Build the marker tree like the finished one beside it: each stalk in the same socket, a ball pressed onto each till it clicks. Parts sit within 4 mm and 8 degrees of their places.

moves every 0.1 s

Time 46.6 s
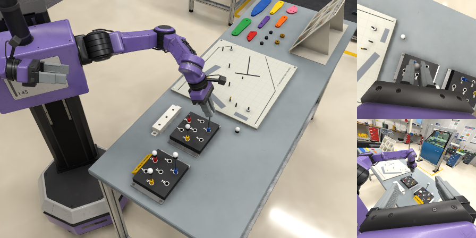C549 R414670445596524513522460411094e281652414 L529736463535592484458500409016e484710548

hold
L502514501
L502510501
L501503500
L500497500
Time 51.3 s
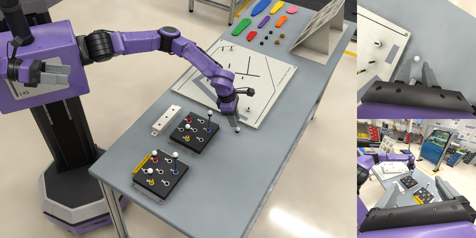C549 R415671444596525513522460411094e281652414 L555756469532594490470500405031e488708542

L501502499
hold
L500500500
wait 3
L501503499
L502508499
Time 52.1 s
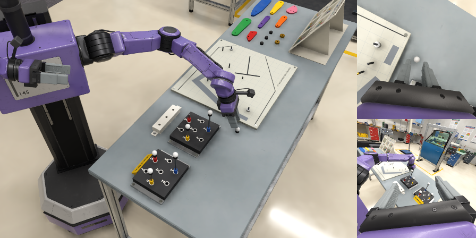C549 R415671444596525513522460411094e281652414 L556757469532594490469500405031e488708542

L504513498
L505517498
L506517498
L505516498
L504512498
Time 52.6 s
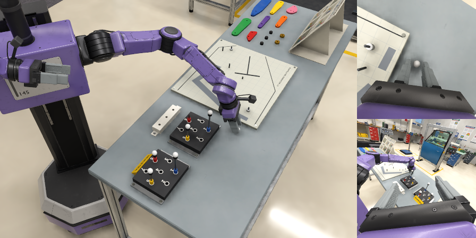C549 R415671444596525513522460411094e281652414 L558765468532594490470500405031e489707540

L503509499
hold
L501502500
hold
hold
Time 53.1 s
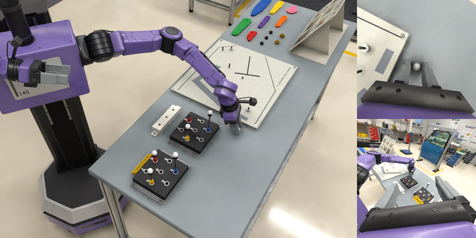C549 R415671444596525513522460411094e281652414 L559767468532594490469500405031e490706539

hold
L500499500500500500469
hold
hold
L499500500
hold
hold
L500500500
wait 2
